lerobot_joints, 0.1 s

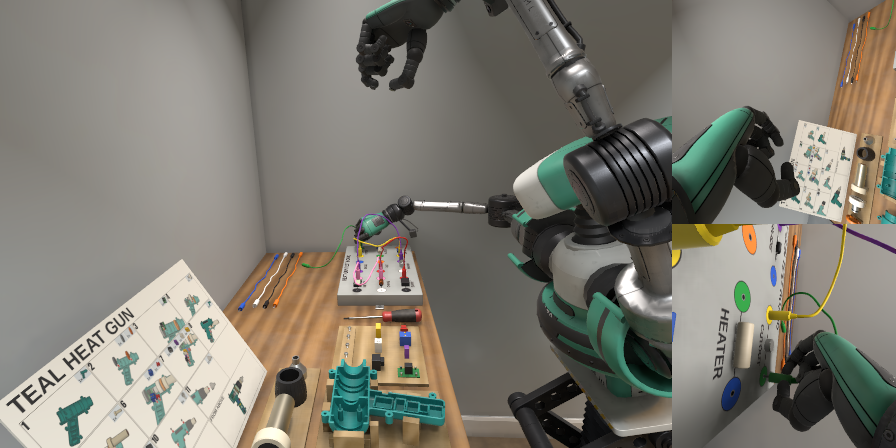R joints 105 94 -94 72 131 -39 -106, 549 -665 61, 58 -45 -68, 66 75 7, 0, tips 17 35 106, 18 57 109, 7 45 65, -10 42 58, -21 41 53. L joints 161 19 -81 44 102 -100 -14, 480 134 561, 34 20 -92, -72 68 -12, 13, tips 17 -27 107, 17 -66 107, 6 -44 75, -10 -40 66, -21 -39 59. Torso joints 176. Base. Camera 496 760 536, 9 -96 -27, -100 -8 -5
{"right_j1.pos": 104.8, "right_j2.pos": 94.0, "right_j3.pos": -94.1, "right_j4.pos": 72.3, "right_j5.pos": 130.9, "right_j6.pos": -38.5, "right_j7.pos": -106.0, "right_grip.pos": 0, "right_thumb_x.pos": 16.7, "right_thumb_y.pos": 35.4, "right_thumb_z.pos": 106.3, "right_index_x.pos": 18.3, "right_index_y.pos": 56.9, "right_index_z.pos": 108.8, "right_middle_x.pos": 6.7, "right_middle_y.pos": 44.8, "right_middle_z.pos": 64.8, "right_ring_x.pos": -10.0, "right_ring_y.pos": 42.2, "right_ring_z.pos": 57.7, "right_little_x.pos": -21.4, "right_little_y.pos": 41.0, "right_little_z.pos": 52.6, "left_j1.pos": 161.1, "left_j2.pos": 18.7, "left_j3.pos": -81.3, "left_j4.pos": 44.0, "left_j5.pos": 102.1, "left_j6.pos": -100.3, "left_j7.pos": -14.1, "left_grip.pos": 13, "left_thumb_x.pos": 17.4, "left_thumb_y.pos": -27.3, "left_thumb_z.pos": 106.7, "left_index_x.pos": 17.3, "left_index_y.pos": -66.4, "left_index_z.pos": 107.4, "left_middle_x.pos": 6.4, "left_middle_y.pos": -43.5, "left_middle_z.pos": 74.5, "left_ring_x.pos": -9.8, "left_ring_y.pos": -40.0, "left_ring_z.pos": 66.1, "left_little_x.pos": -21.3, "left_little_y.pos": -38.9, "left_little_z.pos": 59.4, "t1.pos": 175.6, "forward.pos": 0.0, "left.pos": 0.0, "turn_left.pos": 0.0}

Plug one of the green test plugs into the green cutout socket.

{"right_j1.pos": 104.0, "right_j2.pos": 94.1, "right_j3.pos": -95.3, "right_j4.pos": 72.0, "right_j5.pos": 133.3, "right_j6.pos": -37.4, "right_j7.pos": -108.3, "right_grip.pos": 0, "right_thumb_x.pos": 22.0, "right_thumb_y.pos": 62.7, "right_thumb_z.pos": 86.2, "right_index_x.pos": 25.4, "right_index_y.pos": 30.6, "right_index_z.pos": 86.4, "right_middle_x.pos": 6.7, "right_middle_y.pos": 44.8, "right_middle_z.pos": 62.8, "right_ring_x.pos": -10.0, "right_ring_y.pos": 43.2, "right_ring_z.pos": 55.7, "right_little_x.pos": -21.3, "right_little_y.pos": 41.7, "right_little_z.pos": 51.8, "left_j1.pos": 161.1, "left_j2.pos": 18.4, "left_j3.pos": -81.3, "left_j4.pos": 43.7, "left_j5.pos": 102.1, "left_j6.pos": -100.3, "left_j7.pos": -14.2, "left_grip.pos": 13, "left_thumb_x.pos": 17.4, "left_thumb_y.pos": -26.9, "left_thumb_z.pos": 106.8, "left_index_x.pos": 17.3, "left_index_y.pos": -66.8, "left_index_z.pos": 107.4, "left_middle_x.pos": 5.6, "left_middle_y.pos": -43.3, "left_middle_z.pos": 74.8, "left_ring_x.pos": -9.8, "left_ring_y.pos": -40.1, "left_ring_z.pos": 65.7, "left_little_x.pos": -20.9, "left_little_y.pos": -39.1, "left_little_z.pos": 59.1, "t1.pos": 175.4, "forward.pos": 0.0, "left.pos": 0.0, "turn_left.pos": 0.0}
